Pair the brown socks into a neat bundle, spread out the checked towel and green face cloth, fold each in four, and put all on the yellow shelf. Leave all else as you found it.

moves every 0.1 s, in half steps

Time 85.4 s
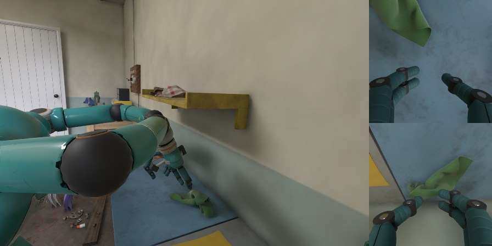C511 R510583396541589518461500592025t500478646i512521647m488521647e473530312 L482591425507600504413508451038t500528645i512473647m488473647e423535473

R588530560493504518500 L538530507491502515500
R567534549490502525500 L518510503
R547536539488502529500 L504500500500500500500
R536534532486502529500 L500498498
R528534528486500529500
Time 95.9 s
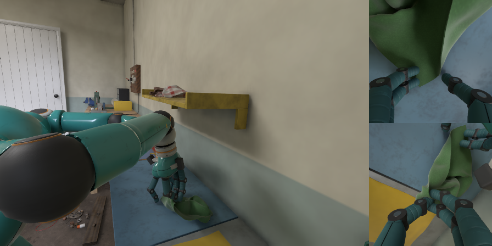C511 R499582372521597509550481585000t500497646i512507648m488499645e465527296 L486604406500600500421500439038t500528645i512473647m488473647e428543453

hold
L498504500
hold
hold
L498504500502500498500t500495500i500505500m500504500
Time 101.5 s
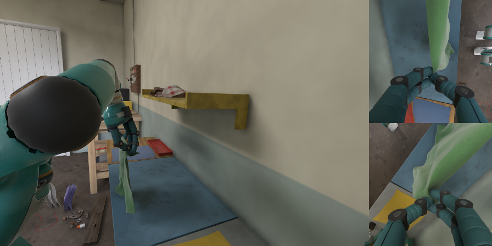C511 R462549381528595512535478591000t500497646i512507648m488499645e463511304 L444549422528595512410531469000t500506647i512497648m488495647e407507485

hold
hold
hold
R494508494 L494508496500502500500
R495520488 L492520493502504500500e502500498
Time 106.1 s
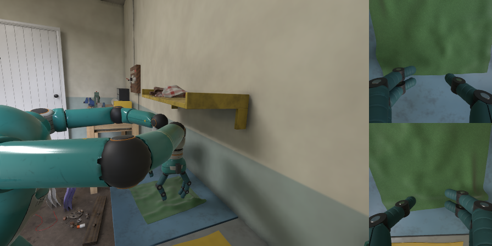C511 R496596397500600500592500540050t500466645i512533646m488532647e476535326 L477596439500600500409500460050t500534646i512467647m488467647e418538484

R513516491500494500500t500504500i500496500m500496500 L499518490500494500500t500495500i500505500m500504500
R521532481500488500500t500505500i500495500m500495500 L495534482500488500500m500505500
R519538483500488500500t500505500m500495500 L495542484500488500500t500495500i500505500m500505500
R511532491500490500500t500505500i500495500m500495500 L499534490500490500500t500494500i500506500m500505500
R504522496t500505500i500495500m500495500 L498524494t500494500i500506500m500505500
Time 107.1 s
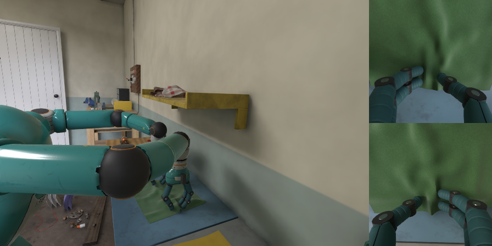C511 R500604394500600500588500548024t500479645i512520646m488520646e476539324 L477604436500600500412500452022t500519646i512480646m488479646e419543482

Rt500505500i500496500m500495500 Lt500494500i500505500m500504500
Rt500505500i500496500m500496500 Lt500494500i500505500m500504500
Rt500505500i500496500m500496500 Lt500494499i500505500m500504500
Rt500505500i500496500m500496500 Lt500495499i500505500m500504500
Rt500505500i500496500m500496500 L500506502500500500500t500495500i500504500m500504500
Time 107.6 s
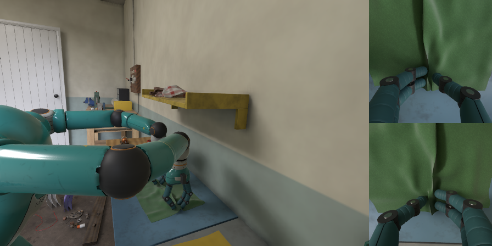C511 R500604394500600500588500548012t500486645i512515646m488514646e476539324 L476604436500600500412500452008t500511645i512487646m488485646e419543482

Rt500505500i500496500m500496500 Lt500496500i500504500
Rt500504500i500496500m500496500 Lt500496501i500504501m500503501
Rt500504500i500496500m500496500 Lt500495500i500504500m500504500
Rt500504500i500496500m500496500 Lt500495500i500505500m500504500
R500504498t500504500i500496500m500496500 L500506500t500494499i500506499m500505500
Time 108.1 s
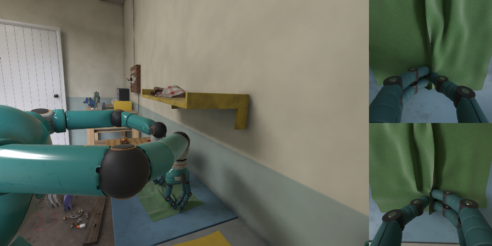C511 R500604394500600500588500548002t500491645i512510646m488509646e476539324 L476604436500600500413500451000t500506646i512490647m488489646e418543482

R500498498t500505500i500496500m500496500 L500498500i500503499m500504500
R500488500t500505500i500495500m500495500 L500488500t500499499i500501499m500505500
R500474500t500506500i500495500m500495500 L500474502m500506499
R500464500t500506500i500494500m500494500 L500462502m500506500
R500468500t500502499i500493499m500493499 L498466500m500506500
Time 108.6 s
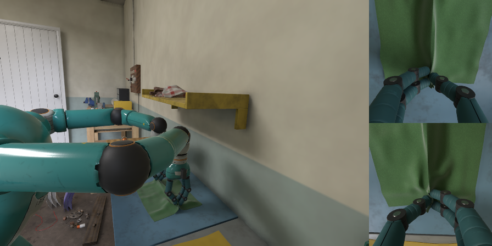C511 R500598394500600500588500548000t500493648i512507648m488508648e476537324 L476598436500600500413500452000t500506646i512491646m488493648e418540482

R500476500t500505498i500497499m500496498 L500476500m500507499
R500488500t500511495i500493497m500492496 L500488500t500496499i500502500m500504498
Rt500516493i500490495m500489495 Lt500491496i500506498m500507496
Rt500519491i500487494m500486494 Lt500486493i500509496m500511494
Lt500486493i500510496m500512494
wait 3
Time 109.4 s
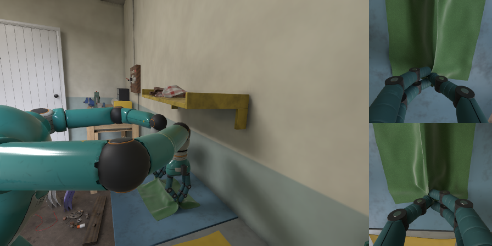C511 R500596394500600500588500548000t500495647i512506648m488507648e476536324 L476596436500600500412500452000t500505645i512493646m488494647e418538482

R500484500505500490500 L500484500505500490500
R498466498512500477500 L498466500510500477500
R494442498519498461500 L494442498517500459500
R494428498521498451500 L492428497521500449500
R494430498521500453500e479466450 L494430498521500453500
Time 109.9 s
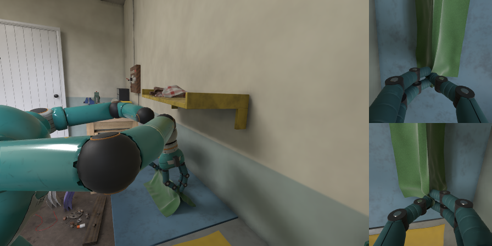C511 R500585394525596511584472547000t500495647i512506648m488507648e473530314 L476585436527596511416529453000t500505645i512493646m488494647e414530487

R494444498519500463500e481470461 L496444498517500463500
R492470495509500479500e488484473 L492470495512500477500
R485490491e493494483 L484490493
R467516482 L467516482500500500500
R450536473498500506500 L450536473498498506500
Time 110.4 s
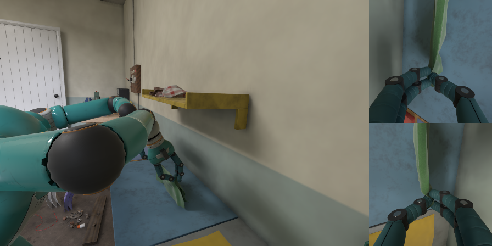C511 R496578392543588519577453544000t500495647i512506648m488507648e470526307 L472578434544588519424548457000t500505645i512493646m488495647e412526489

R440552466497500508500 L440552466498500506500
R440562466 L440562466500500504500
R444568468498500502500 L444570470
R448570470498500502500 L448570470
R456566475498500504500 L454566475
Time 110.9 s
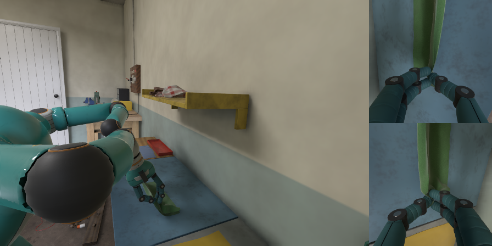C511 R480595383540590517578457544000t500495647i512506648m488507648e468532300 L457595425542589519423546456000t500505645i512493646m488495647e416534486

R461558477 L461560479
R473538484 L475540486
R485520491500500502500 L485524491
R494508498e500496500 L492510495e502500498
R498504500 Le500496500
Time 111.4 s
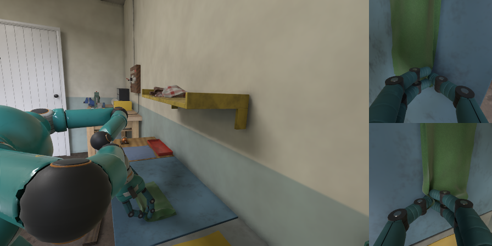C511 R474603380538591517579458545000t500495647i512506648m488507648e468535299 L451604422542589519423546456000t500504645i512493646m488494647e418539483

hold
hold
R500502498t500516492 L500500500
R500500498t500505495i500497496m500495496 L500498500t500495496i500502498m500504497
R500498500t500486499i500514499m500513499 L500496500t500509499i500492500m500491499
R502492500t500473499i500525499m500524499 L500492500t500519500i500484500m500483499
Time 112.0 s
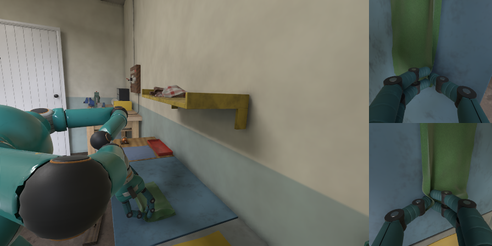C511 R474603380538591517579459545003t500490645i512511646m488511647e468535299 L450604422541589519422545456000t500508644i512490646m488491646e418539483

R502482502t500471500i500527500m500526499 L500484502t500521501i500483501m500481500
R500476502498498500500t500477500i500518500m500518500 L500474504498500502500t500515501i500489501m500487501
R499472510494486502500t500486500i500508500 L495464514496498506500t500506500
R503470520490474505500t500497500i500502500m500503500 L488458529493496510500
R504476532483460507500t500501500 L479460547491494515500
